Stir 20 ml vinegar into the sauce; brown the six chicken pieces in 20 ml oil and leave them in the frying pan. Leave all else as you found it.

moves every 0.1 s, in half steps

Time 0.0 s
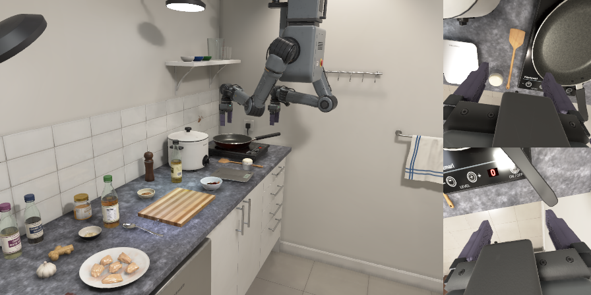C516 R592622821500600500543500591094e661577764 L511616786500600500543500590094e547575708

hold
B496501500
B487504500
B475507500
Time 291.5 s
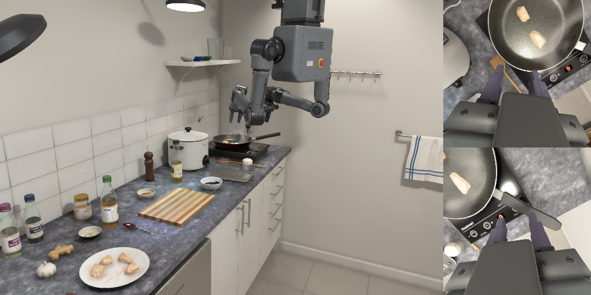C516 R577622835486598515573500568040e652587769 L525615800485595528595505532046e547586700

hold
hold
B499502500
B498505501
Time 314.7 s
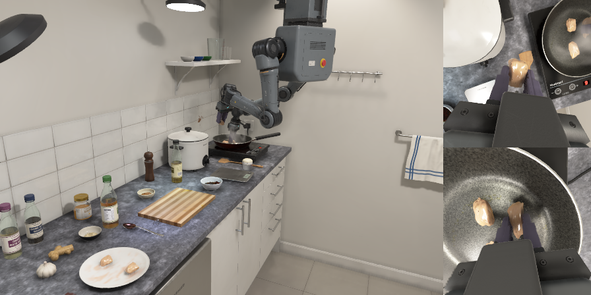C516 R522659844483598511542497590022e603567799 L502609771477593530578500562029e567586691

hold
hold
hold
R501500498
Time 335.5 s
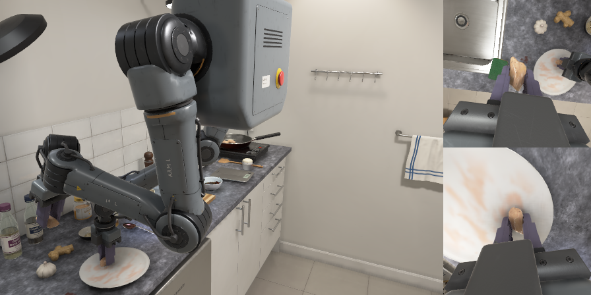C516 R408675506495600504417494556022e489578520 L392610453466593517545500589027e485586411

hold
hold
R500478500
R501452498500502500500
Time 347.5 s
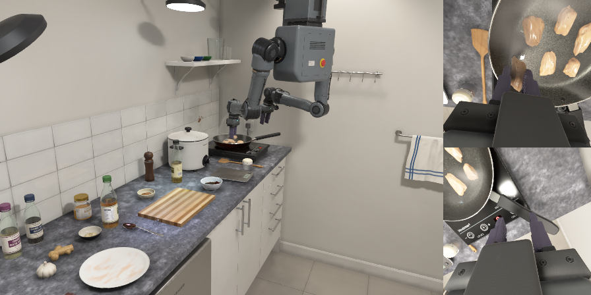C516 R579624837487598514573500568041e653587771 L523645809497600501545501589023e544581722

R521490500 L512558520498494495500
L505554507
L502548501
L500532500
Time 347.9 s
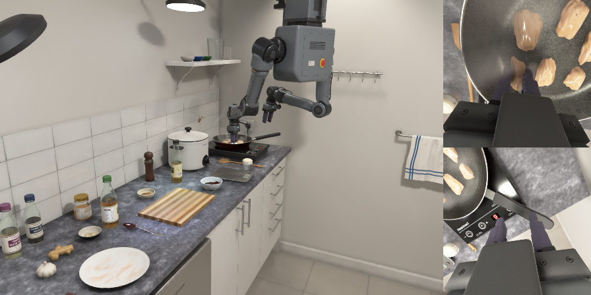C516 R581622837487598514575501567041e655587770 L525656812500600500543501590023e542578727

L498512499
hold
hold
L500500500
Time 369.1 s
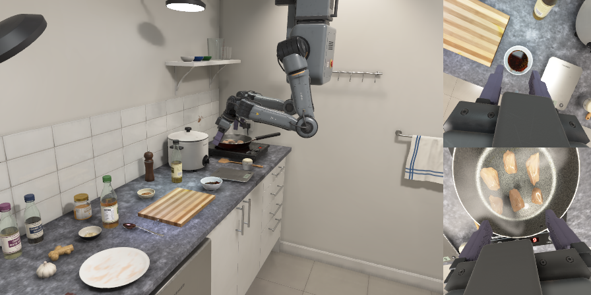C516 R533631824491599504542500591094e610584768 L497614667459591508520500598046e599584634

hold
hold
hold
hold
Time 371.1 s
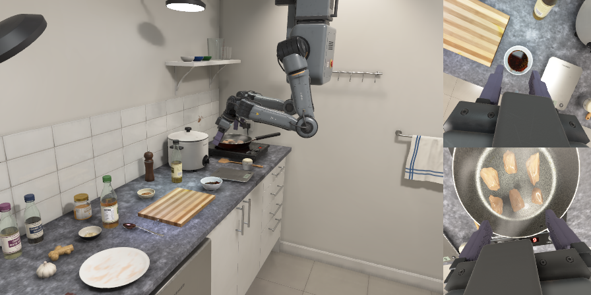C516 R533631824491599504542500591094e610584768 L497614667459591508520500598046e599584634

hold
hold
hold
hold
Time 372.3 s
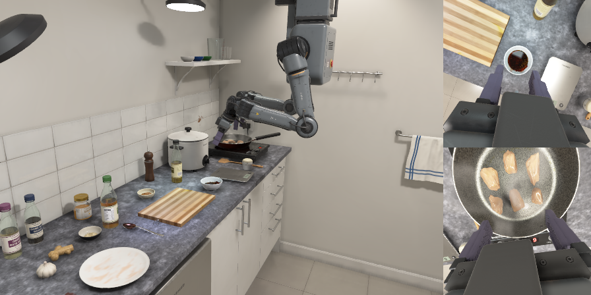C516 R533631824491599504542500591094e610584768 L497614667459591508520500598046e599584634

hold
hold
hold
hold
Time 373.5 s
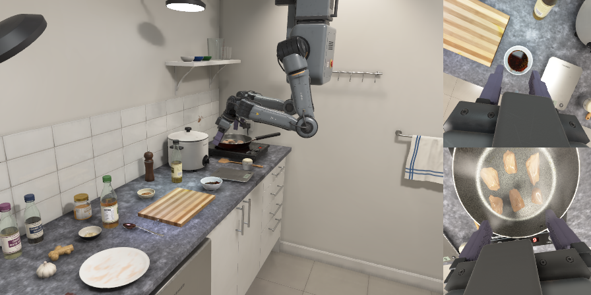C516 R533631824491599504542500591094e610584768 L497614667459591508520500598046e599584634

hold
hold
hold
hold
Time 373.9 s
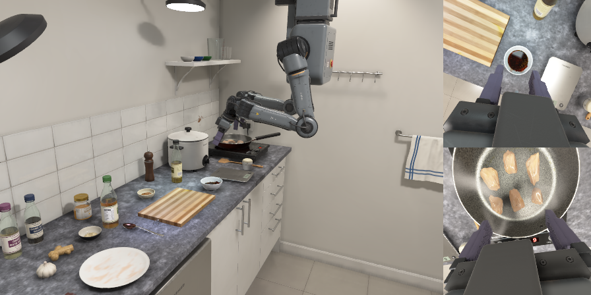C516 R533631824491599504542500591094e610584768 L497614667459591508520500598046e599584634

hold
hold
hold
hold
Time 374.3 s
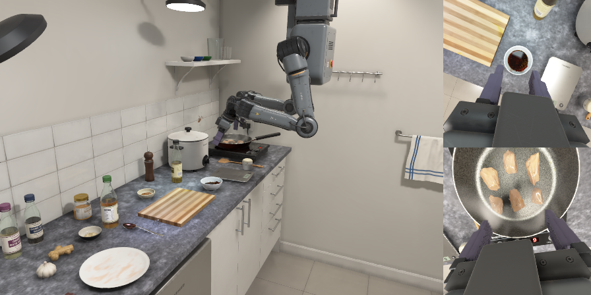C516 R533631824491599504542500591094e610584768 L497614667459591508520500598046e599584634

hold
hold
hold
hold
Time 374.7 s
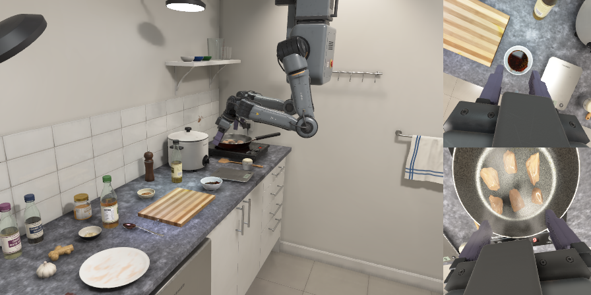C516 R533631824491599504542500591094e610584768 L497614667459591508520500598046e599584634

hold
hold
hold
hold
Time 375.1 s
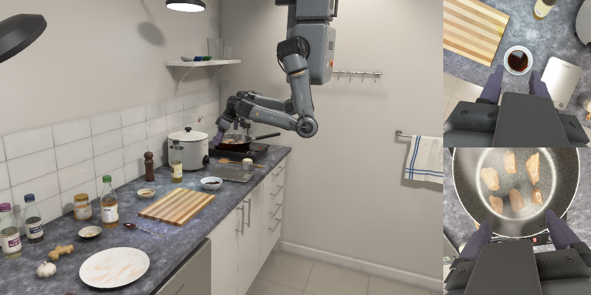C516 R533631824491599504542500591094e610584768 L497614667459591508520500598046e599584634

hold
hold
hold
hold
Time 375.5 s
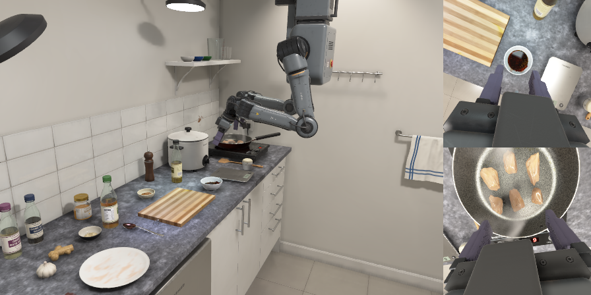C516 R533631824491599504542500591094e610584768 L497614667459591508520500598046e599584634

hold
hold
hold
hold
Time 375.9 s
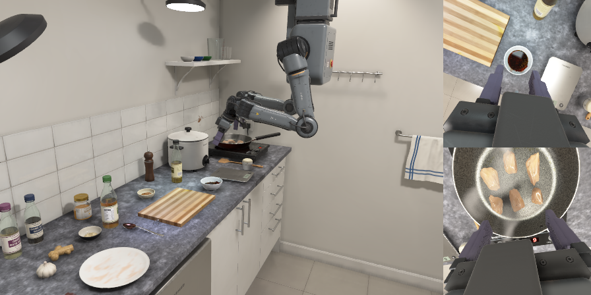C516 R533631824491599504542500591094e610584768 L497614667459591508520500598046e599584634

hold
hold
hold
hold
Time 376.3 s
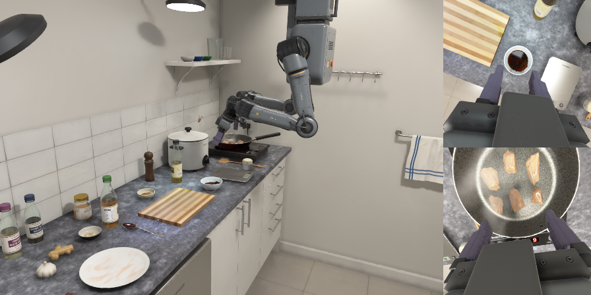C516 R533631824491599504542500591094e610584768 L497614667459591508520500598046e599584634

hold
hold
hold
hold
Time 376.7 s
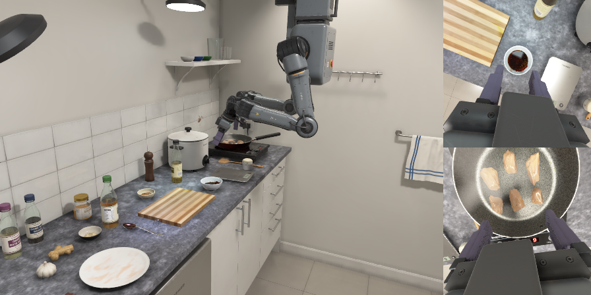C516 R533631824491599504542500591094e610584768 L497614667459591508520500598046e599584634

hold
hold
hold
hold
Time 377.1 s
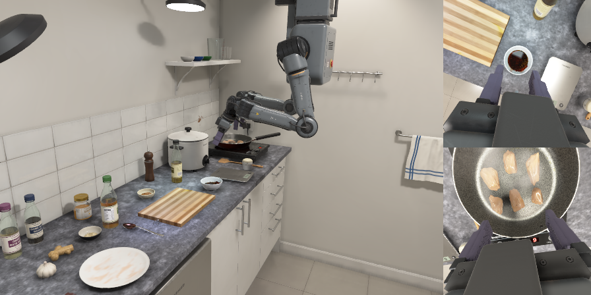C516 R533631824491599504542500591094e610584768 L497614667459591508520500598046e599584634

hold
hold
hold
hold
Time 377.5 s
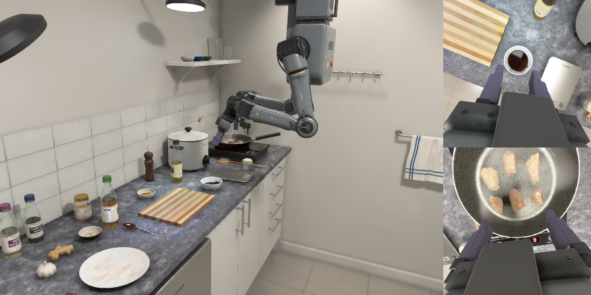C516 R533631824491599504542500591094e610584768 L497614667459591508520500598046e599584634

hold
hold
hold
hold
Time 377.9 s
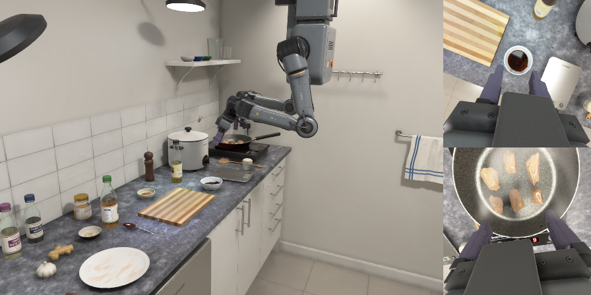C516 R533631824491599504542500591094e610584768 L497614667459591508520500598046e599584634

hold
hold
hold
hold
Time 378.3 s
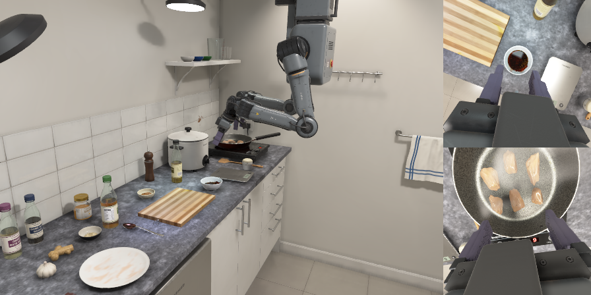C516 R533631824491599504542500591094e610584768 L497614667459591508520500598046e599584634

hold
hold
hold
hold
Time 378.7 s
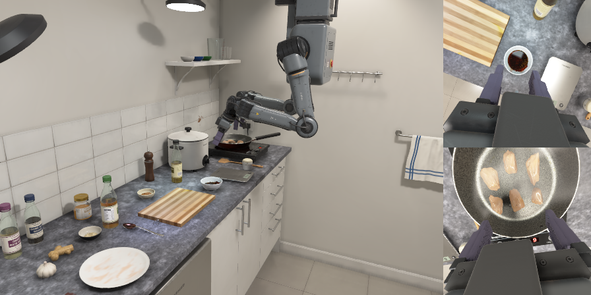C516 R533631824491599504542500591094e610584768 L497614667459591508520500598046e599584634

hold
hold
hold
hold
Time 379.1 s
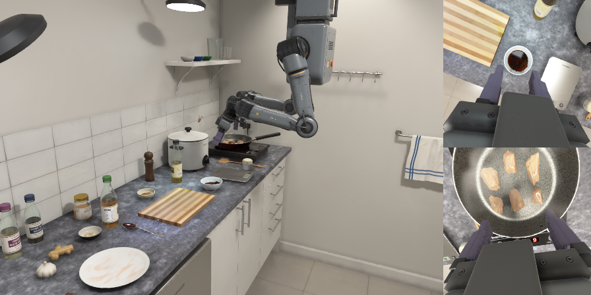C516 R533631824491599504542500591094e610584768 L497614667459591508520500598046e599584634

hold
hold
hold
hold
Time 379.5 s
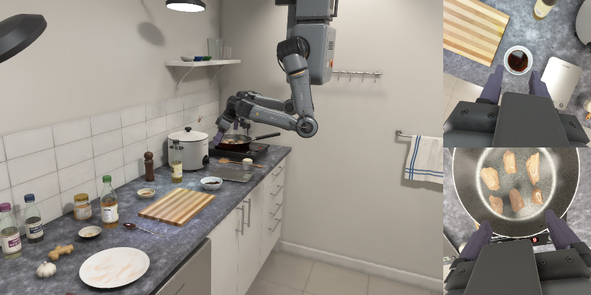C516 R533631824491599504542500591094e610584768 L497614667459591508520500598046e599584634

hold
hold
hold
hold
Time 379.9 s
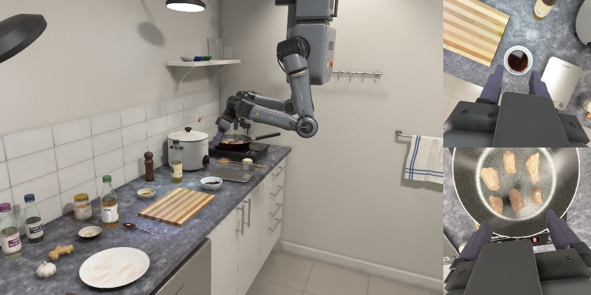C516 R533631824491599504542500591094e610584768 L497614667459591508520500598046e599584634

hold
hold
hold
hold
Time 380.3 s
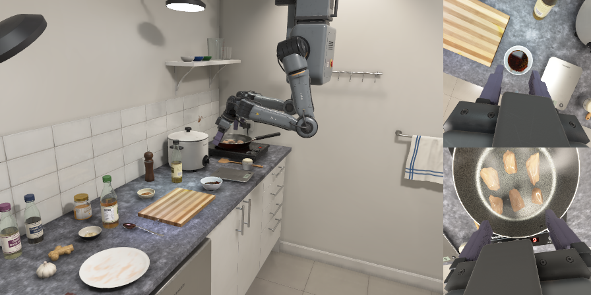C516 R533631824491599504542500591094e610584768 L497614667459591508520500598046e599584634

hold
hold
hold
hold
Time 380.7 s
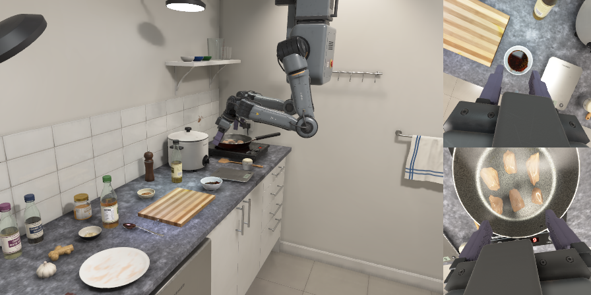C516 R533631824491599504542500591094e610584768 L497614667459591508520500598046e599584634

hold
hold
hold
hold
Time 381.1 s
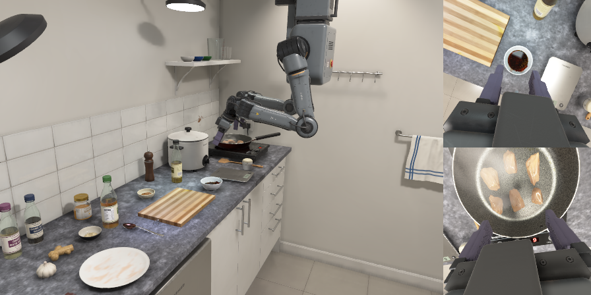C516 R533631824491599504542500591094e610584768 L497614667459591508520500598046e599584634

hold
hold
hold
hold
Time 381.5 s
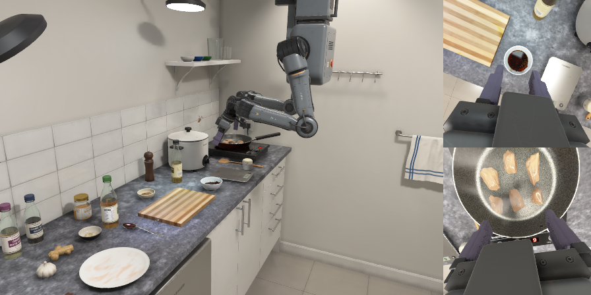C516 R533631824491599504542500591094e610584768 L497614667459591508520500598046e599584634

hold
hold
hold
hold
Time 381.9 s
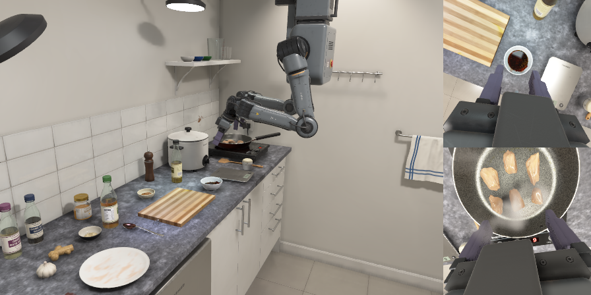C516 R533631824491599504542500591094e610584768 L497614667459591508520500598046e599584634

hold
hold
hold
hold
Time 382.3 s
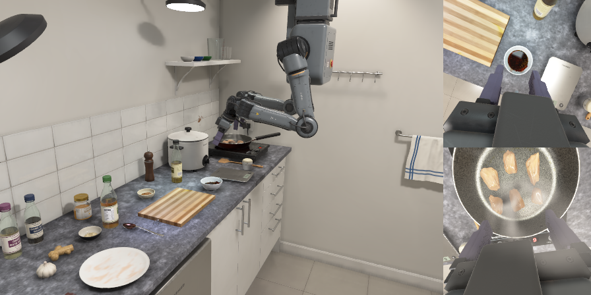C516 R533631824491599504542500591094e610584768 L497614667459591508520500598046e599584634

hold
hold
hold
hold
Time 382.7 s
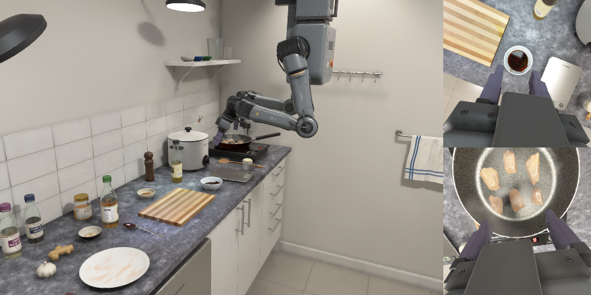C516 R533631824491599504542500591094e610584768 L497614667459591508520500598046e599584634

hold
hold
hold
hold
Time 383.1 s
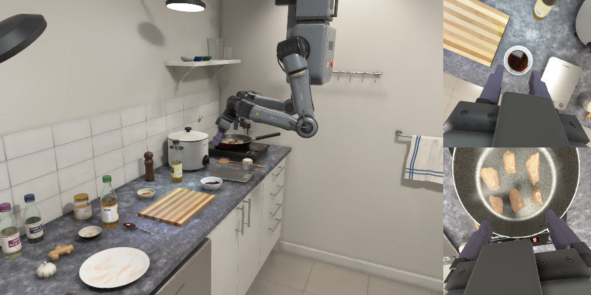C516 R533631824491599504542500591094e610584768 L497614667459591508520500598046e599584634

hold
hold
hold
hold
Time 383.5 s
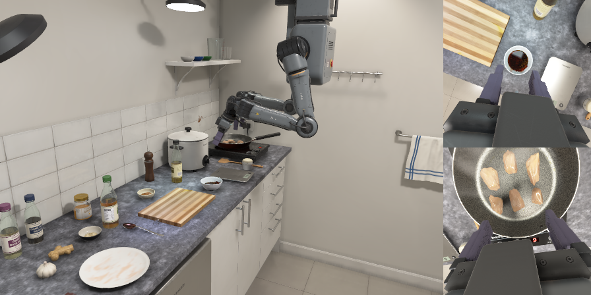C516 R533631824491599504542500591094e610584768 L497614667459591508520500598046e599584634

hold
hold
hold
hold
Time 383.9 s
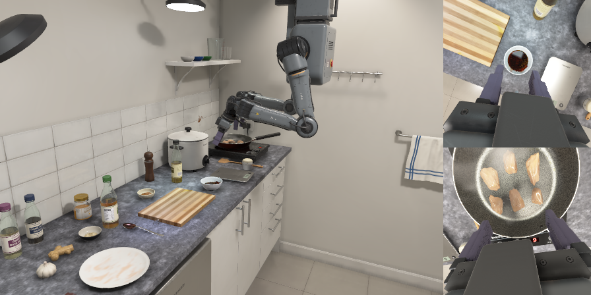C516 R533631824491599504542500591094e610584768 L497614667459591508520500598046e599584634

hold
hold
hold
hold
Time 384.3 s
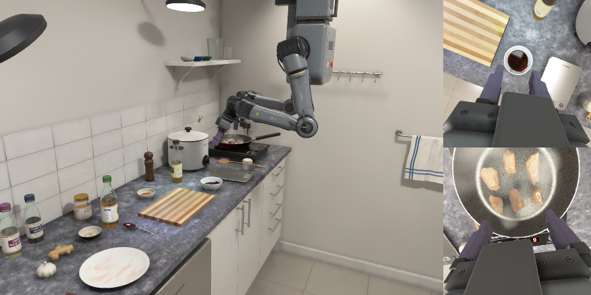C516 R533631824491599504542500591094e610584768 L497614667459591508520500598046e599584634

hold
hold
hold
hold
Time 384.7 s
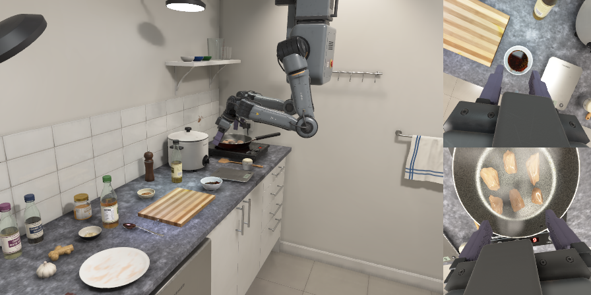C516 R533631824491599504542500591094e610584768 L497614667459591508520500598046e599584634

hold
hold
hold
hold
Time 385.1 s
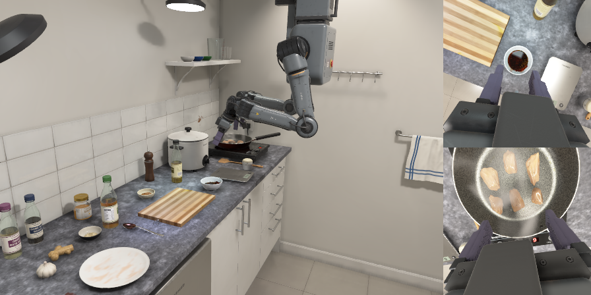C516 R533631824491599504542500591094e610584768 L497614667459591508520500598046e599584634

hold
hold
hold
hold
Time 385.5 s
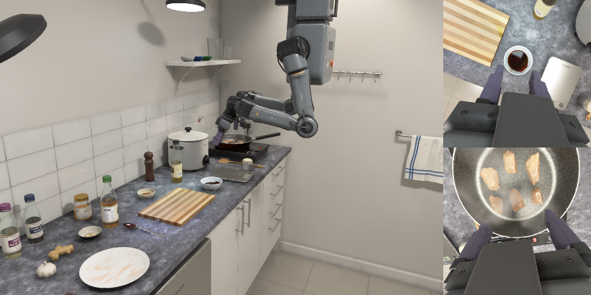C516 R533631824491599504542500591094e610584768 L497614667459591508520500598046e599584634

hold
hold
hold
hold
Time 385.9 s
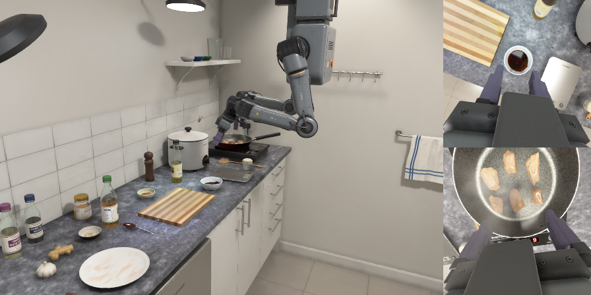C516 R533631824491599504542500591094e610584768 L497614667459591508520500598046e599584634

hold
hold
hold
hold
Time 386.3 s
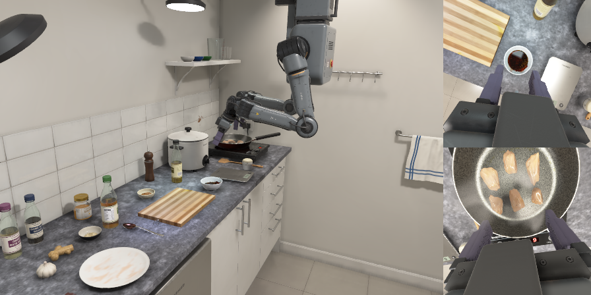C516 R533631824491599504542500591094e610584768 L497614667459591508520500598046e599584634

hold
hold
hold
hold
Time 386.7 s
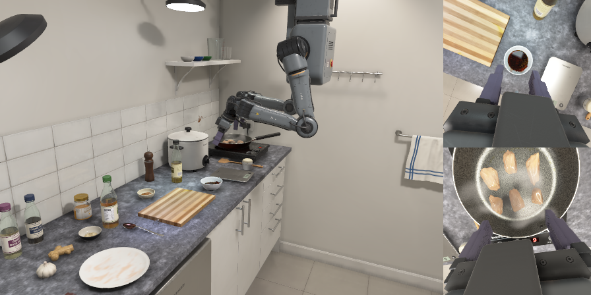C516 R533631824491599504542500591094e610584768 L497614667459591508520500598046e599584634

hold
hold
hold
hold
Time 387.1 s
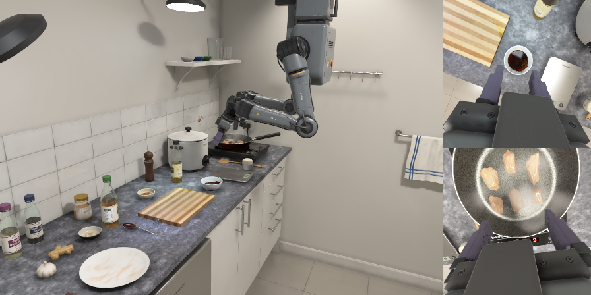C516 R533631824491599504542500591094e610584768 L497614667459591508520500598046e599584634

hold
hold
hold
hold
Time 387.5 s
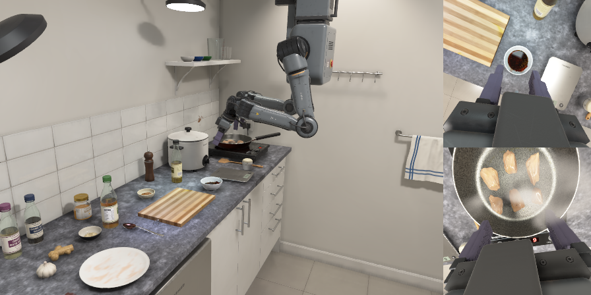C516 R533631824491599504542500591094e610584768 L497614667459591508520500598046e599584634

hold
hold
hold
hold
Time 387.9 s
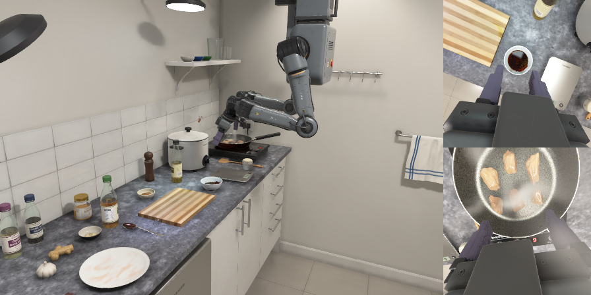C516 R533631824491599504542500591094e610584768 L497614667459591508520500598046e599584634

hold
hold
hold
hold
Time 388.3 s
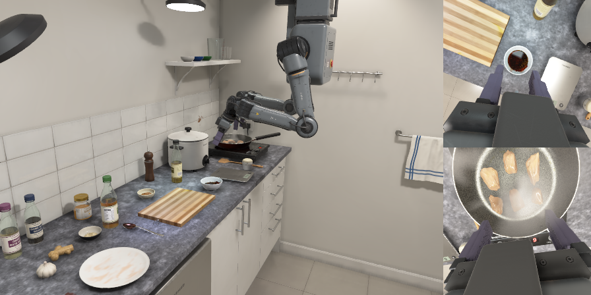C516 R533631824491599504542500591094e610584768 L497614667459591508520500598046e599584634

hold
hold
hold
hold
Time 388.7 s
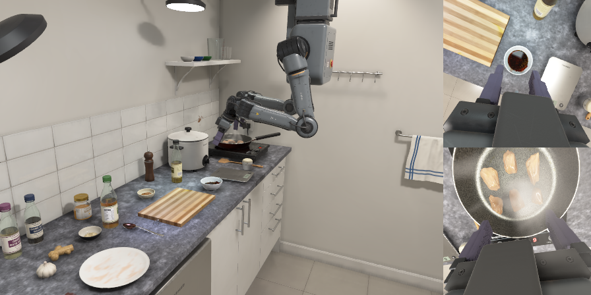C516 R533631824491599504542500591094e610584768 L497614667459591508520500598046e599584634

hold
hold
hold
hold
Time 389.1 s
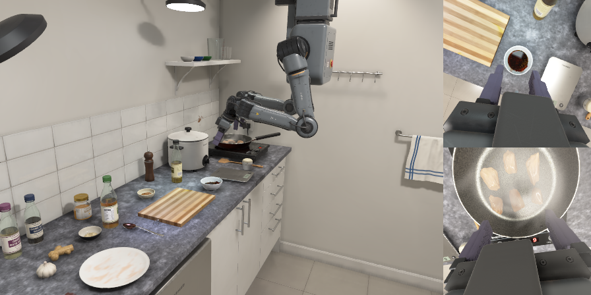C516 R533631824491599504542500591094e610584768 L497614667459591508520500598046e599584634

hold
hold
hold
hold
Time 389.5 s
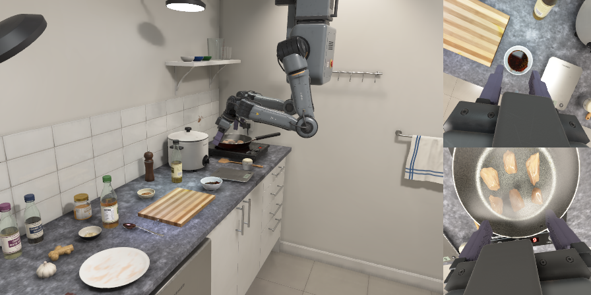C516 R533631824491599504542500591094e610584768 L497614667459591508520500598046e599584634

hold
hold
hold
hold
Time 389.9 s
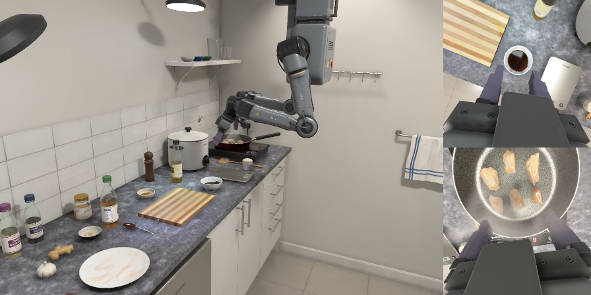C516 R533631824491599504542500591094e610584768 L497614667459591508520500598046e599584634

hold
hold
hold
hold
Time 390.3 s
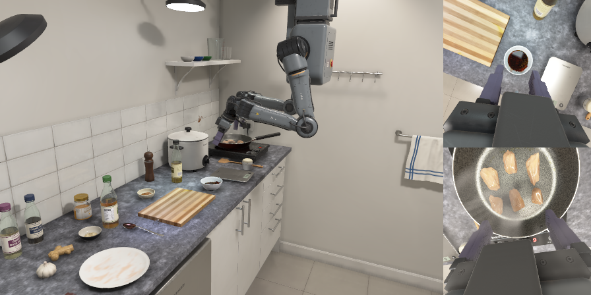C516 R533631824491599504542500591094e610584768 L497614667459591508520500598046e599584634

hold
hold
hold
hold
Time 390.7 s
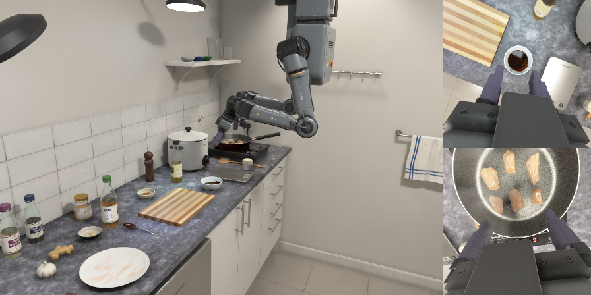C516 R533631824491599504542500591094e610584768 L497614667459591508520500598046e599584634

hold
hold
hold
hold
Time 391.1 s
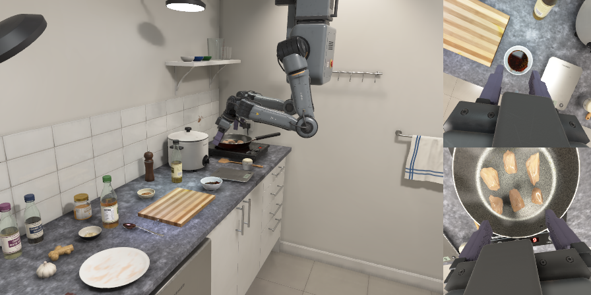C516 R533631824491599504542500591094e610584768 L497614667459591508520500598046e599584634

hold
hold
hold
hold
